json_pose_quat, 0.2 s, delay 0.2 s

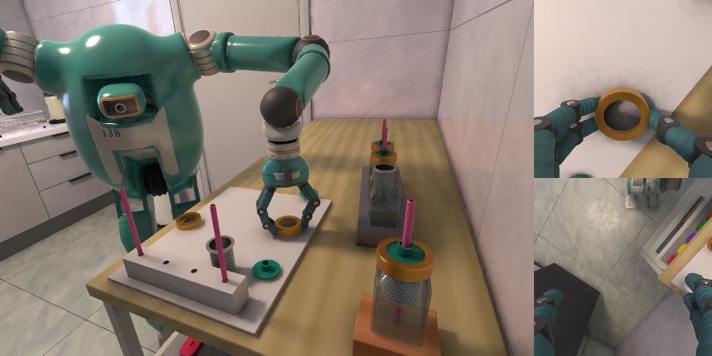R 395 -193 302, 0 0 -100, 0 100 0, 126, tips 0 -75 146, 12 74 147, -12 74 147. L 490 325 26, -1 1 -100, 19 98 0, 48, tips 0 33 145, 12 -33 146, -12 -31 146. Base. Camera 981 178 337, -90 20 -38, 25 96 -8
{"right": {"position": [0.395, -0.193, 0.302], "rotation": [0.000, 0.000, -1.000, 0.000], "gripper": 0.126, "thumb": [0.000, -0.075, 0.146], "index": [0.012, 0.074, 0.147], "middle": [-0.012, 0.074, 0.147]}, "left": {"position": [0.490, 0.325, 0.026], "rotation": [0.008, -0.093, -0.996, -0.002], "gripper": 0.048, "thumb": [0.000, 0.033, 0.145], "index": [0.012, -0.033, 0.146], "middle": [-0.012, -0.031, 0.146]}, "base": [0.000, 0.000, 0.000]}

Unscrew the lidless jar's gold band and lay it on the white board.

{"left": {"position": [0.490, 0.325, 0.028], "gripper": 0.053, "thumb": [0.000, 0.036, 0.145], "index": [0.012, -0.036, 0.147], "middle": [-0.012, -0.035, 0.146]}}
